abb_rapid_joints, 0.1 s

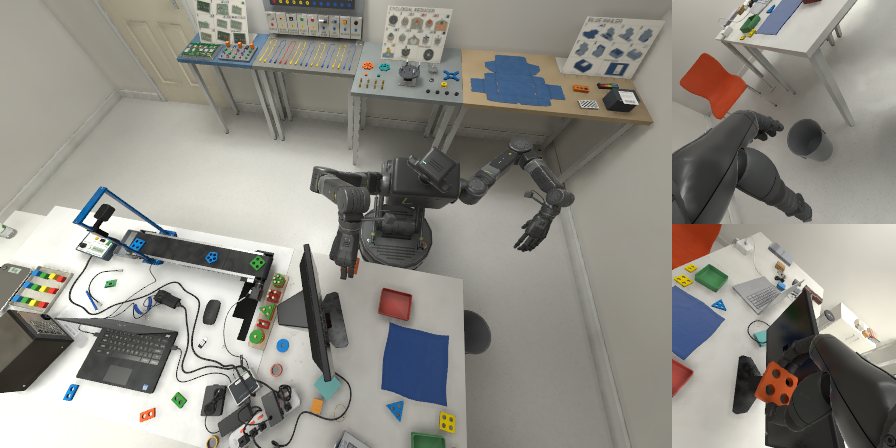R joints -18 142 80 66 98 -97 32, 577 -285 407, 0 1 -100, 99 -11 0, 47, tips 16 16 124, 24 78 125, 6 78 125, -10 43 56, -22 42 51. L joints 105 140 -74 127 123 -68 -39, 247 472 72, 1 0 -100, -91 42 0, 96, tips 15 12 123, 21 -106 124, 4 -106 125, -13 -107 122, -28 -104 102. Torso joints 86. Base. Camera 839 -270 1163, -46 -9 -88, -12 99 -3
T_ROB_R: MoveAbsJ [-17.6,141.8,80.2,66.1,98.2,-97.1,32.4], vmax, fine, tool0;
T_ROB_R: g_MoveTo 47.4;
T_ROB_R: Set_thumb [15.8,15.5,124.1];
T_ROB_R: Set_index [24.1,77.8,125.1];
T_ROB_R: Set_middle [6.5,78.0,125.0];
T_ROB_R: Set_ring [-10.0,43.0,55.9];
T_ROB_R: Set_little [-21.7,41.6,50.7];
T_ROB_L: MoveAbsJ [105.1,139.5,-74.4,126.8,123.0,-68.3,-39.4], vmax, fine, tool0;
T_ROB_L: g_MoveTo 96.0;
T_ROB_L: Set_thumb [15.0,12.0,123.1];
T_ROB_L: Set_index [21.1,-105.7,124.2];
T_ROB_L: Set_middle [4.0,-106.2,125.3];
T_ROB_L: Set_ring [-12.5,-106.9,121.5];
T_ROB_L: Set_little [-28.1,-104.4,102.2];
Set_torso [86.5];
Set_base [0.0,0.0,0.0];

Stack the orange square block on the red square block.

T_ROB_R: MoveAbsJ [-15.6,142.6,79.3,55.6,97.9,-99.6,22.6], vmax, fine, tool0;
T_ROB_R: g_MoveTo 32.8;
T_ROB_R: Set_thumb [17.0,32.5,121.1];
T_ROB_R: Set_index [22.6,68.9,123.8];
T_ROB_R: Set_middle [6.2,70.2,123.1];
T_ROB_R: Set_ring [-10.2,43.2,55.7];
T_ROB_R: Set_little [-21.3,41.6,50.6];
T_ROB_L: MoveAbsJ [105.1,139.5,-74.3,126.8,123.1,-68.3,-39.3], vmax, fine, tool0;
Set_base [0.1,0.3,0.0];
